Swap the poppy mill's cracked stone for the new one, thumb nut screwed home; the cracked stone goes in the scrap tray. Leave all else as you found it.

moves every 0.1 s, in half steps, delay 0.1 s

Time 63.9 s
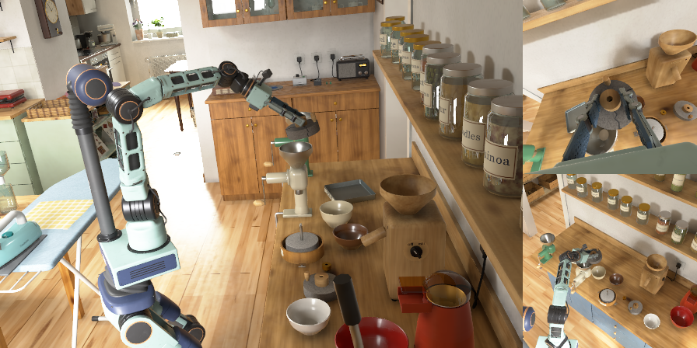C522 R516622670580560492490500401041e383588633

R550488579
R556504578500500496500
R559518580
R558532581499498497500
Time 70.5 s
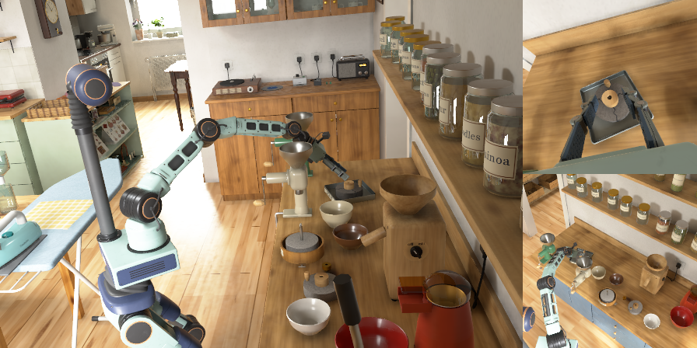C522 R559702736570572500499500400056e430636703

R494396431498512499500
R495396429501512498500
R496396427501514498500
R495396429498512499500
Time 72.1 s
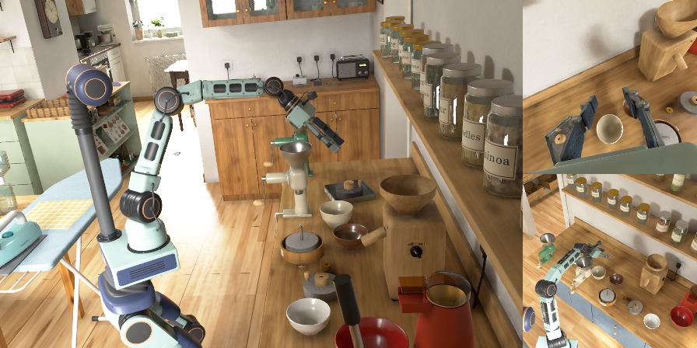C522 R543646658568570476467500406059e408598672

R460556397501508503503
R461560399501506503503
R460566401501504503500
R458570405501504503500
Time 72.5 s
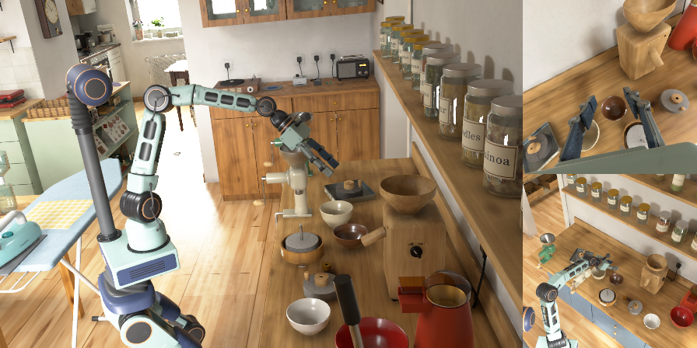C522 R534658635566570473462500407062e402593664

R459570407501504503500
R458572409501504503500
R457578407501504503500
R459578412501502503500
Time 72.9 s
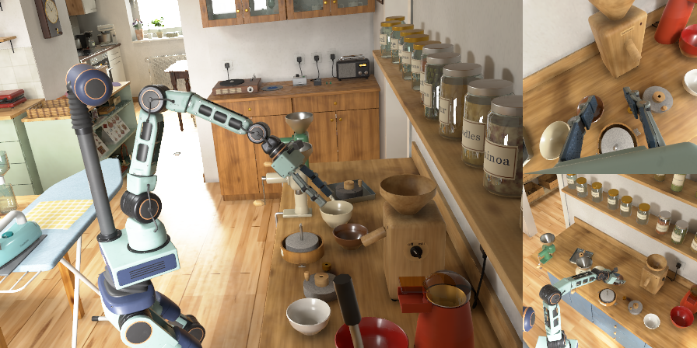C522 R525674615564572472460500408062e402592656

R460576415501502503500
R464568424501502503500e521504457
R467560435501502503500e518506458
R471556444e516506449
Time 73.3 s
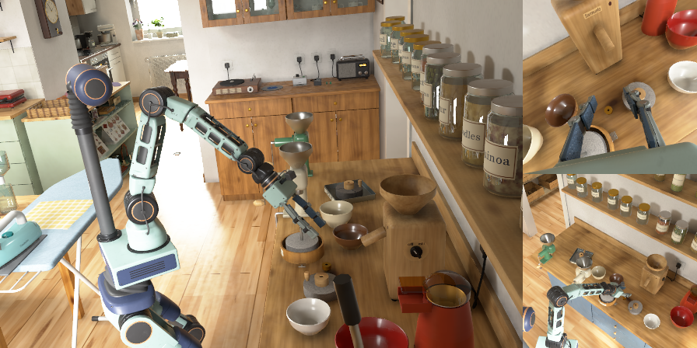C522 R516690597563573472459500409062e405592647

R471554444501502503500
R476548448
R478542456501500503500
R483532464
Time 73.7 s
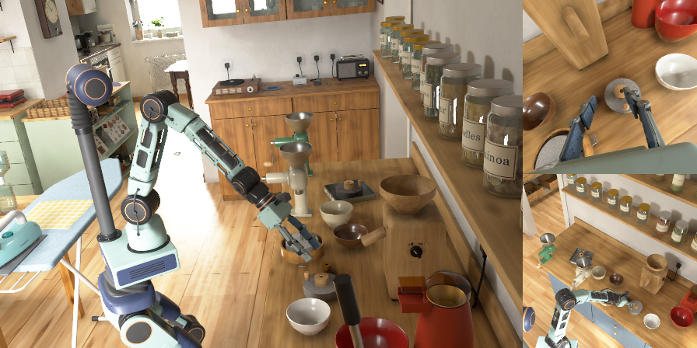C522 R511702585561574471458500409062e408593634

R488522475
R494510490
R496502498
hold
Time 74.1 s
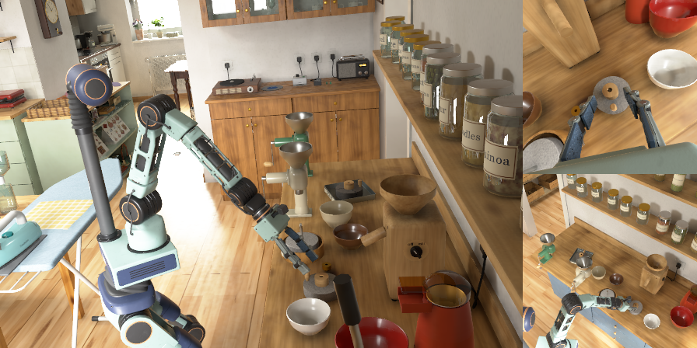C522 R508707580561574471458500409062e408594626

hold
R506508497
R511518492
R518530487500502500497
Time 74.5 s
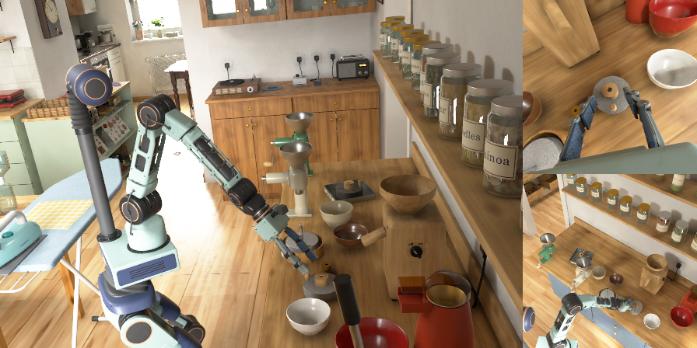C522 R508707580561574471458500409062e408595625

R526536485500502500494
R528536486
R523532487500500500492
R518524492
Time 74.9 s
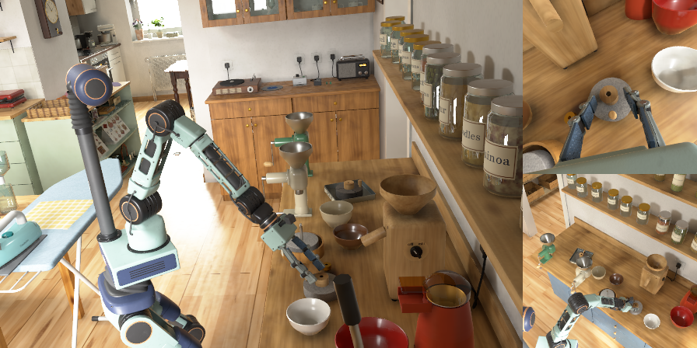C522 R513714577560574471457500410062e415599620

R514516494
R508510498
hold
hold
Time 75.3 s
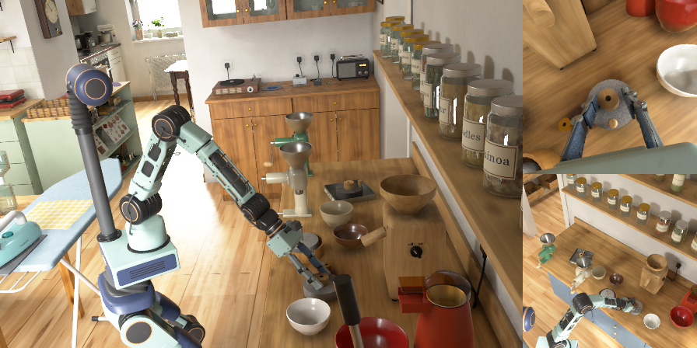C522 R516718575560574471457500410054e419602617

R500500500500500500460
R500500500500500500460
R500502500500500500490
R499502497500500500460
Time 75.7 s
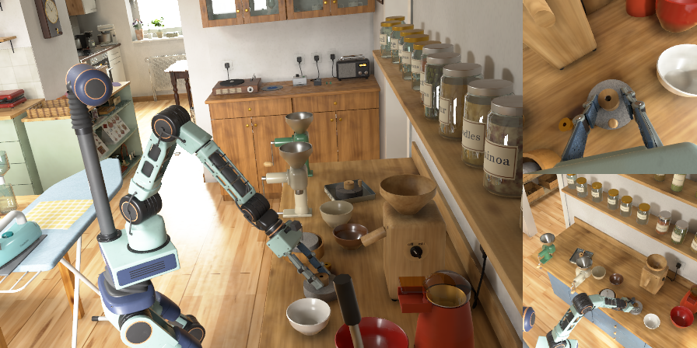C522 R516718575561574471457500410044e419602617

R498502495500500500490
R499502497500500500460
R500502496500500500490
R500502496500500500490
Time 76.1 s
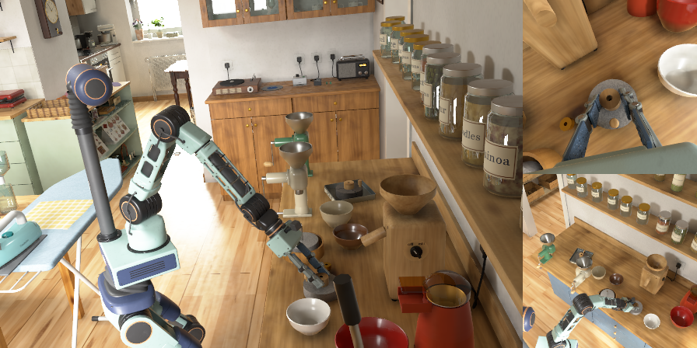C522 R516718576561574472458500409042e418602616

R498502495500500500490
hold
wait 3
R500488496
R499470497
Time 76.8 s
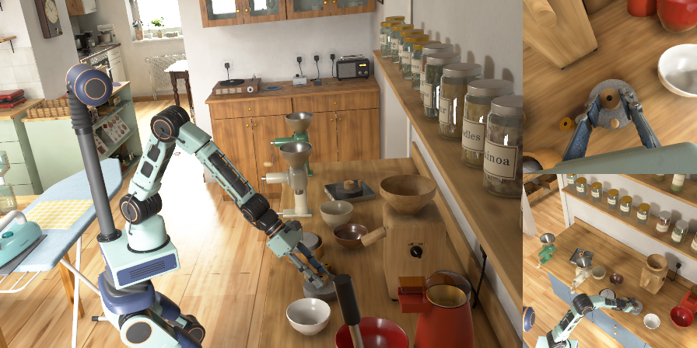C522 R516718576561574472458500409041e418602616

R500442504
R499424520498498499500
R497420544497490496500
R496424566497484494500
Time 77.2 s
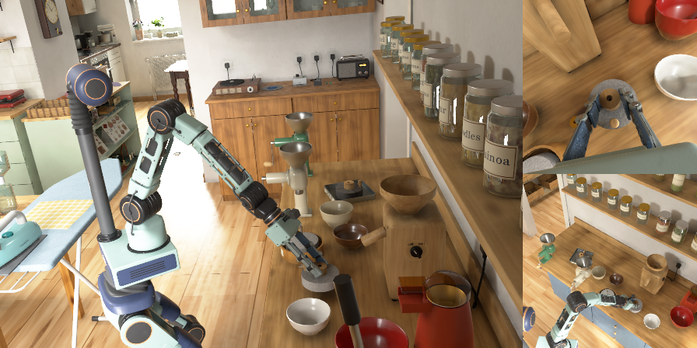C522 R516707578561575473459500409041e415598624

R491430579497482494500
R492436591498480495500
R489442596499480497500
R485448596499482497500
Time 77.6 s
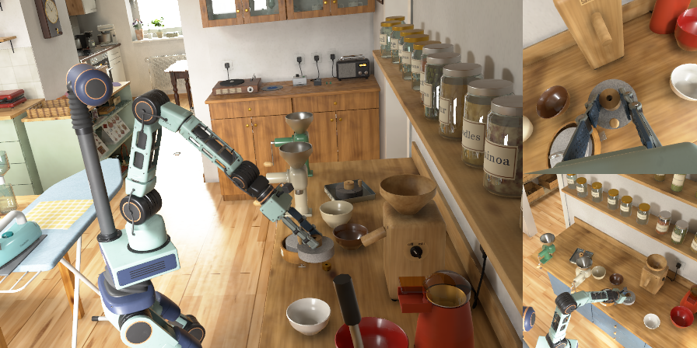C522 R514694596567572481472500404041e403592632

R483456600500484500500
R478462604499484502500
R477468606501486503500
R474476599501488503500
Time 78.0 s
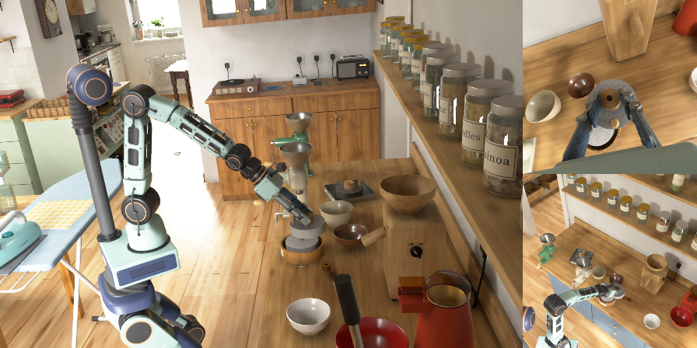C522 R510686617568573489484499401041e392588640

R480488584501490503500
R485502562501492503500
R492516536
R494522515
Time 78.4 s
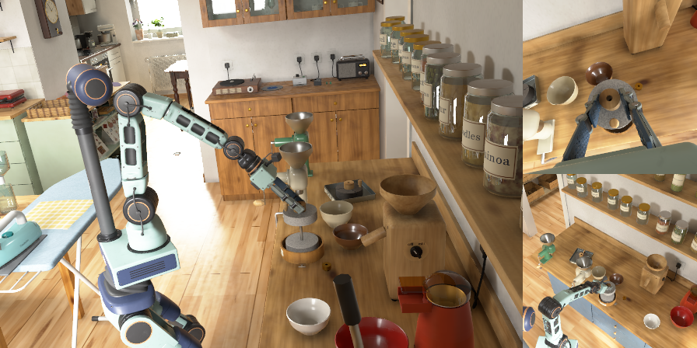C522 R507685633567574493491500400041e385587643

R498514504
R499502502
hold
hold
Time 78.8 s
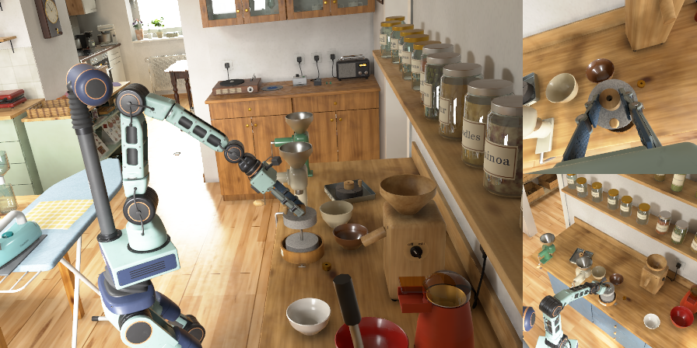C522 R506688634566574494491500400041e387588643

R498494499
hold
R498498499
R499506497
R499512497
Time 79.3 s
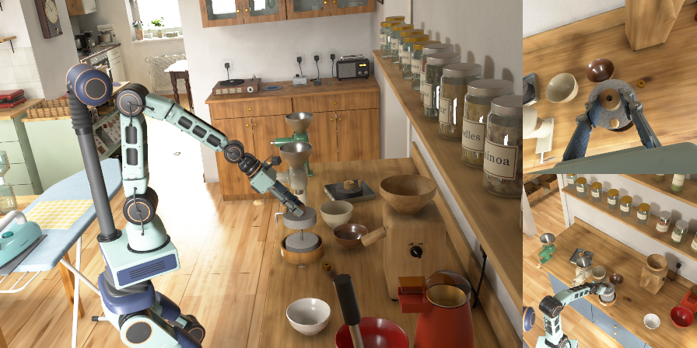C522 R506688634567574494491500400041e387588643

R499514497
R498518499
R496528500
R497534501
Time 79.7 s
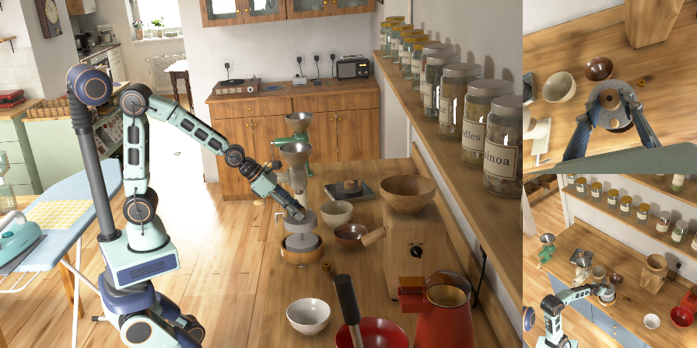C522 R507692634567574494491500400041e390588643

R497538501
R497538501
R497534501
R497528501
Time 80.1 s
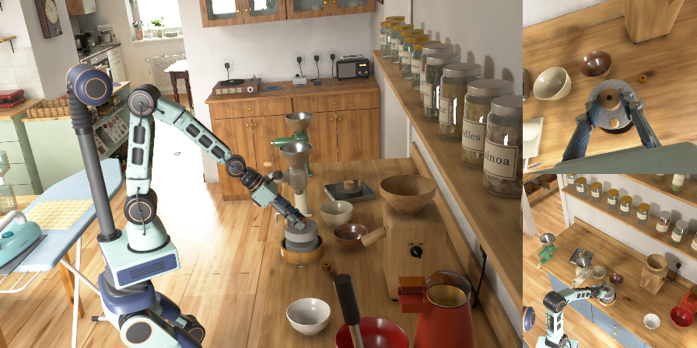C522 R507701634567574493491500400042e396589644

R497522501
R497510501
hold
hold
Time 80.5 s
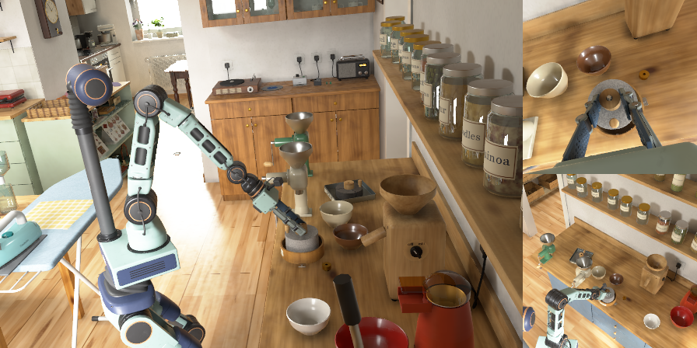C522 R507706634567574494491500400041e400590645

R500496500500500500500
hold
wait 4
R498496499
hold
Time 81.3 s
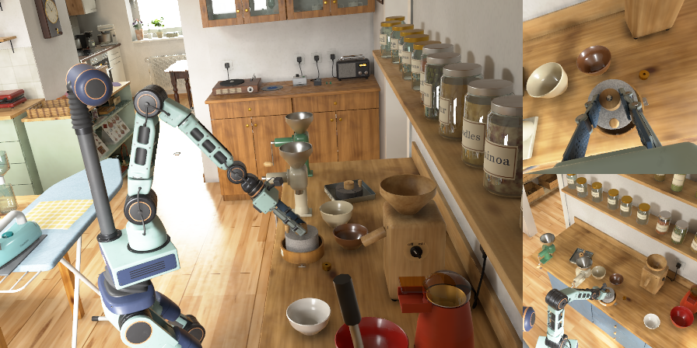C522 R507706634567574494491500400041e400590645

R498496499500500500514
R500500500
hold
hold
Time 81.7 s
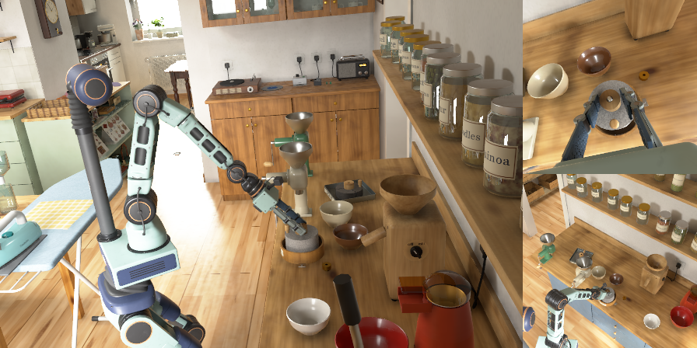C522 R507705633567574494491500400052e400590645

hold
hold
hold
R493490501
R486476501
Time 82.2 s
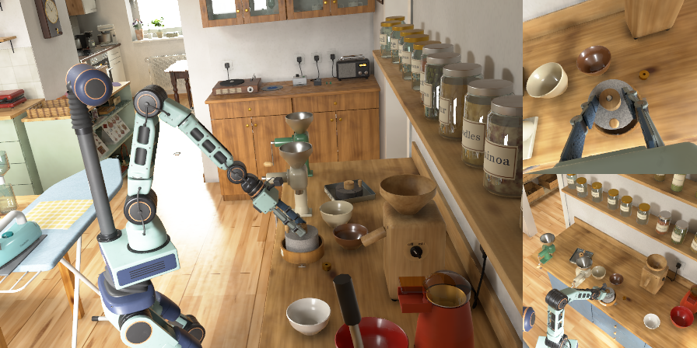C522 R507706634567574494491500400056e400590645

R477454501
R474440497499500502500
R481448492494494506500
R493466487489486512500
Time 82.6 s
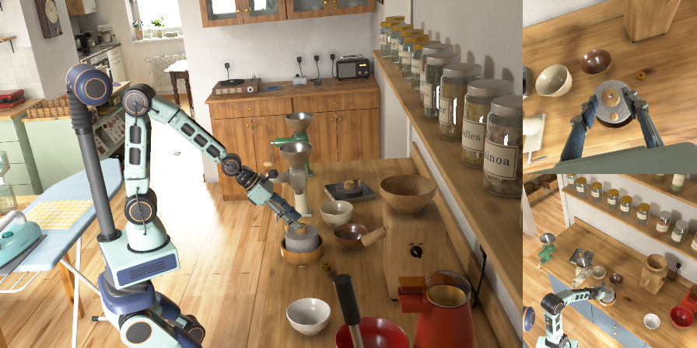C522 R502697634567574494491500400056e389588644

R501482485486480517500
R504488480482474520500
R508488464477464526500
R513488450474456531500e545508488
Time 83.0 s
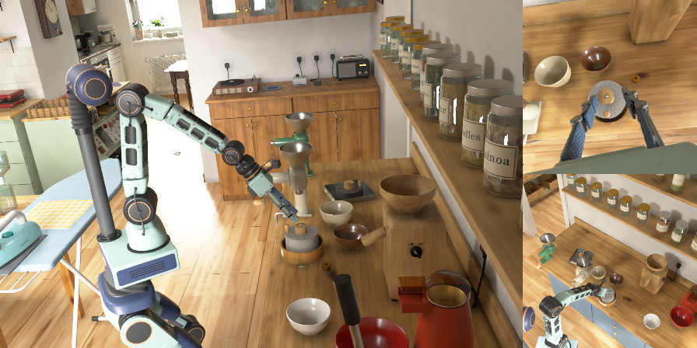C522 R502692630558581494505489401056e388588643

R512490448479458530500
R510494456486466522497
R508498468485464519500
R511504472483456523500
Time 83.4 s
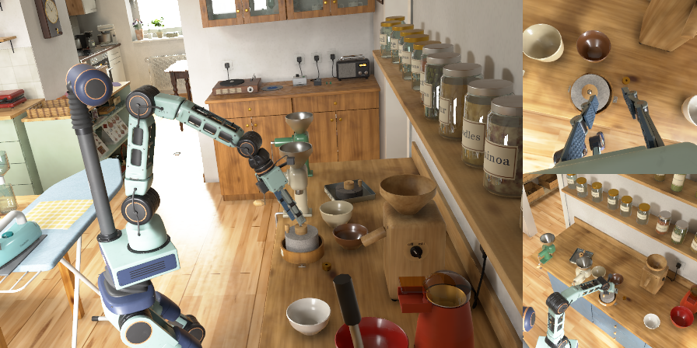C522 R504689620542591497538479410054e397589640

R517514468482440529500
R526526464480424532500
R537542461483414532500
R545554463488414527496
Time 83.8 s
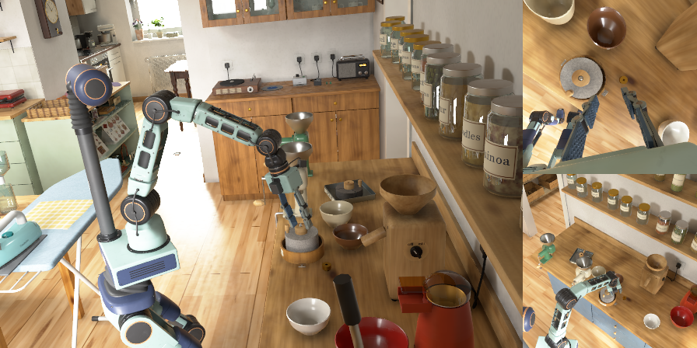C522 R508692613523597498576481438053e412595635

R553568465490414522500
R555572473493420517500
R547564480496434512500
R538550484499450506500
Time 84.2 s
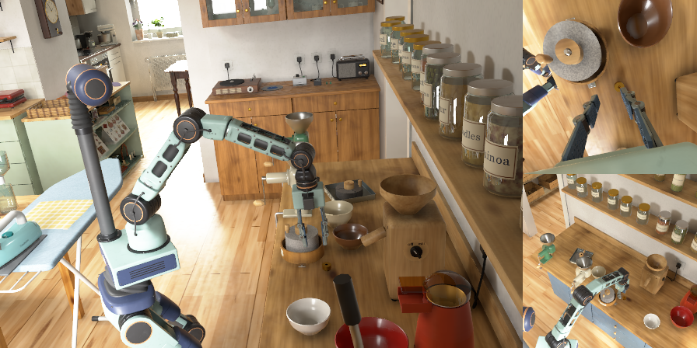C522 R518706606504600500600496497049e434610626

R525534491501464503500
R517522493499476502500
R508510498500488500500
hold
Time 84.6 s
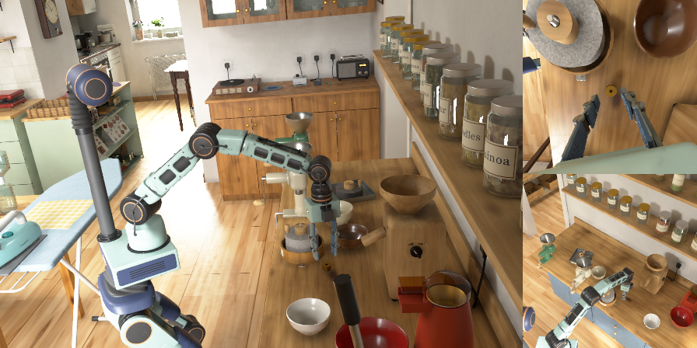C522 R524714603500600500596500526049e443620622

hold
hold
hold
hold
R500510500
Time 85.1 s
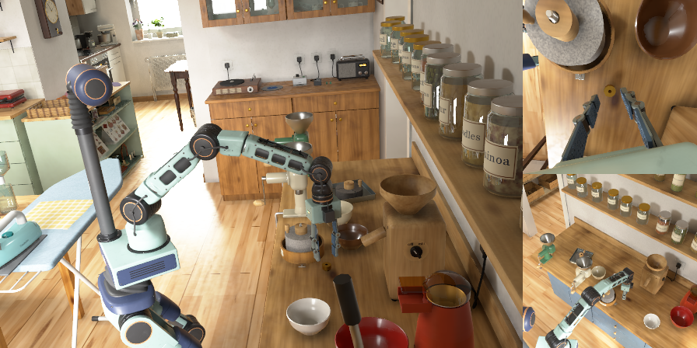C522 R525714603500600501596500528049e443620622

R500524500500500500496
R500536500
R502540501500500500494
R500536500
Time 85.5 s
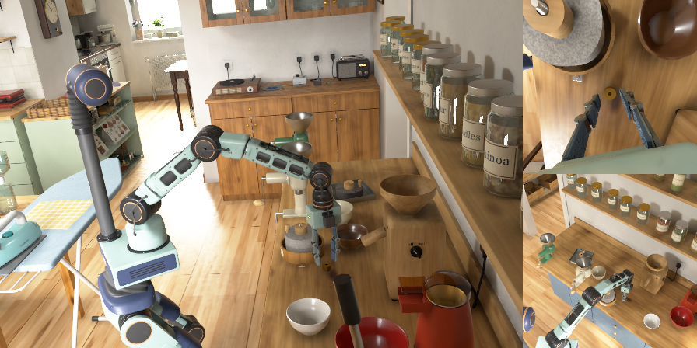C522 R525720603500600501596500528043e444622621

R500528500
hold
R500504500
hold
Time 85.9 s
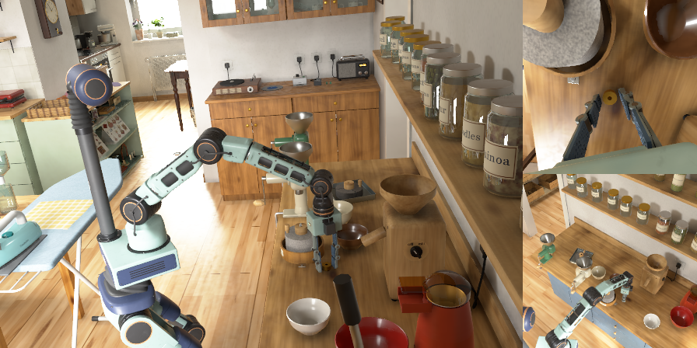C522 R525725603500600501596500528042e445624621

R500500500498500499460
R500500500500500500460
R500500500500500500460
hold
hold
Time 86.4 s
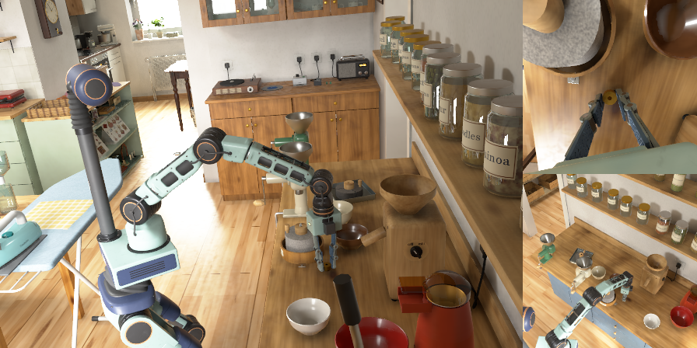C522 R525725603500600500596500528029e445623621

hold
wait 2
R500486500
R500470500
R497448505500498500500
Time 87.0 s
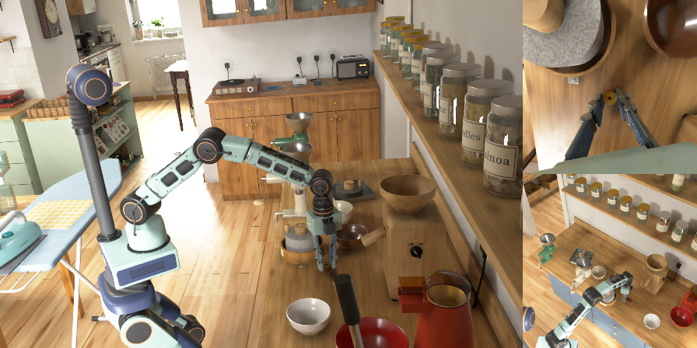C522 R525724603500600500596500528028e445623621

R493432512500492500500
R484418525500480500500
R474414536500468500500
R468414546499462502500
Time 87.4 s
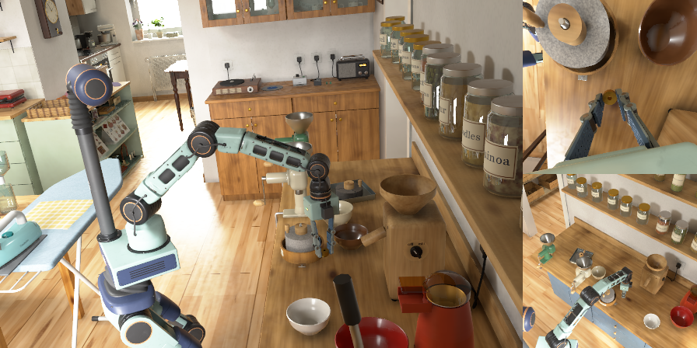C522 R523710606501600500594499535028e440617623

R465416552501462503500
R463428560502460501500
R460440565500458500500
R464468567499462502500
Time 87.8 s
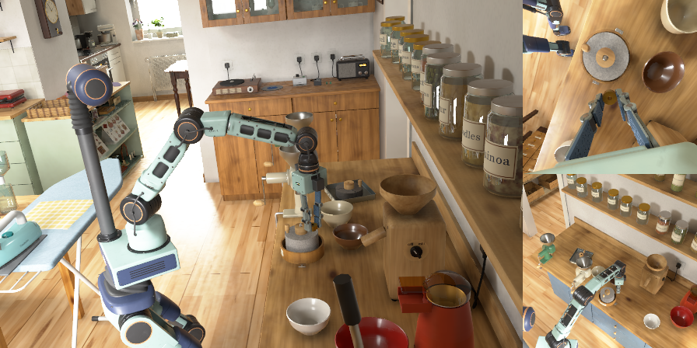C522 R516692617501600500580500561028e430607627

R470492564501466503500
R479510548502472501500
R484516534502474501500
R491522520502474501500
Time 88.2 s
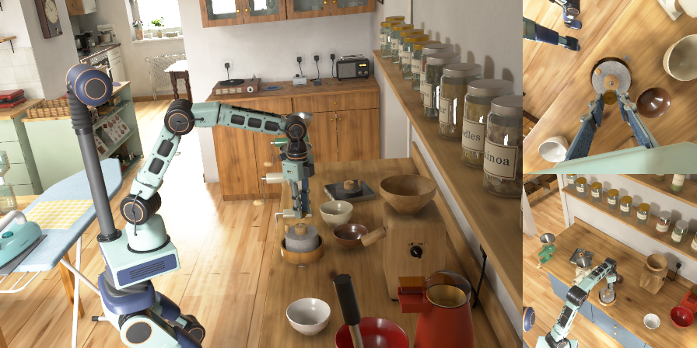C522 R509689630500600500561500579028e423601631

R498524508500476500500
R499516502500486500500
hold
R500500500
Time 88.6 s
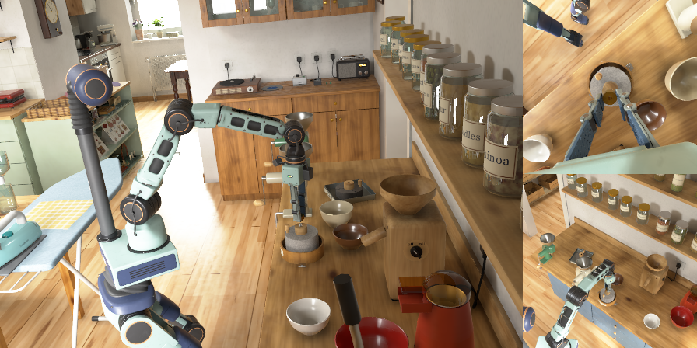C522 R508694633500600500548500588028e423601631

hold
hold
R502508501
R501516503
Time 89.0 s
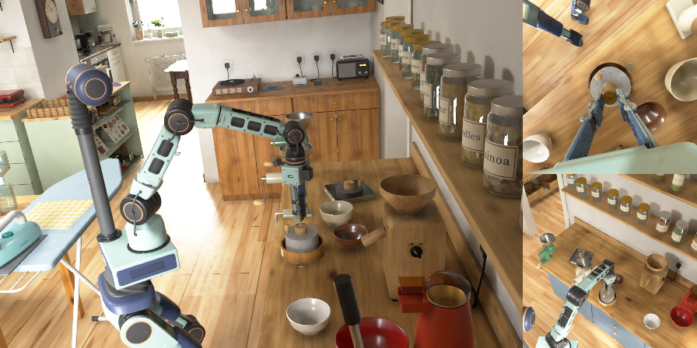C522 R508694633500600500548500588028e424601631

R501518503
R501514503
R500514500
R501512503503506499500
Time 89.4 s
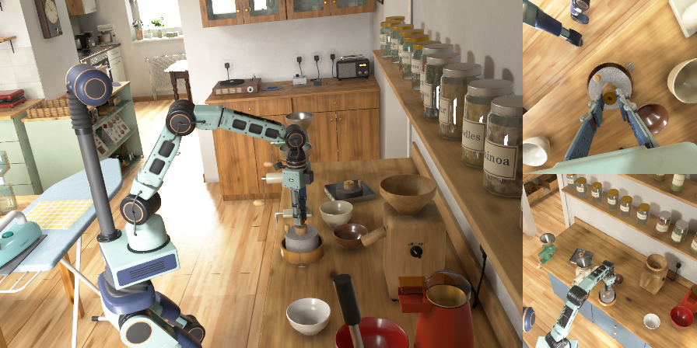C522 R508697633499600499548501588028e425602631

R502510501501546498500
R502510501500588500500
R502510501500610500500
R502510501502612501500
